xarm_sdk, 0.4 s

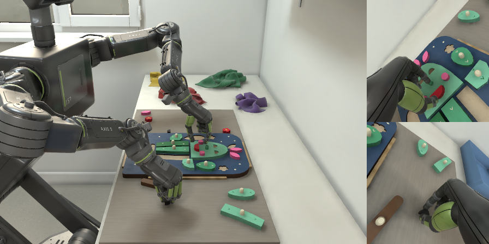R 455 -203 833, 0 0 -100, 100 -4 0, 1, tips 15 33 124, 16 56 126, 6 43 72, -10 41 63, -21 39 57. L 494 80 874, 0 0 -100, -100 6 0, 17, tips 15 -25 125, 15 -70 125, 7 -43 71, -10 -40 62, -22 -40 55. Base. Camera 646 -957 1433, -18 89 -43, 98 20 1
right.set_servo_cartesian([455.1, -203.1, 832.5, -179.8, 0.2, 87.8])
right.set_gripper_position(13)
right.move_thumb(14.9, 33.4, 124.3)
right.move_index(15.9, 56.4, 125.6)
right.move_middle(6.0, 43.3, 71.9)
right.move_ring(-9.9, 40.6, 63.3)
right.move_little(-21.0, 39.4, 57.1)
left.set_servo_cartesian([493.6, 80.3, 874.4, 180.0, -0.1, -93.4])
left.set_gripper_position(148)
left.move_thumb(15.0, -24.6, 124.5)
left.move_index(14.7, -69.5, 125.5)
left.move_middle(6.8, -43.1, 71.5)
left.move_ring(-10.0, -40.1, 62.0)
left.move_little(-22.0, -39.5, 55.3)
base.move(0.0, 0.0, 0.0)

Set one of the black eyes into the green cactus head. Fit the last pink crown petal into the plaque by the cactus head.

right.set_servo_cartesian([463.4, -178.0, 870.1, -179.8, 0.2, 88.9])
right.set_gripper_position(0)
right.move_thumb(15.9, 44.1, 121.4)
right.move_index(16.8, 48.1, 122.7)
right.move_middle(6.0, 43.3, 68.9)
right.move_ring(-9.9, 40.6, 60.3)
right.move_little(-20.1, 39.3, 55.2)
left.set_servo_cartesian([436.2, 174.1, 873.0, 180.1, -0.2, -106.0])
left.move_thumb(15.0, -24.8, 124.6)
left.move_index(14.6, -69.3, 125.5)
left.move_middle(5.8, -43.4, 74.6)
left.move_ring(-10.0, -40.0, 65.4)
left.move_little(-21.0, -39.5, 58.2)
base.move(0.0, -0.1, 0.0)
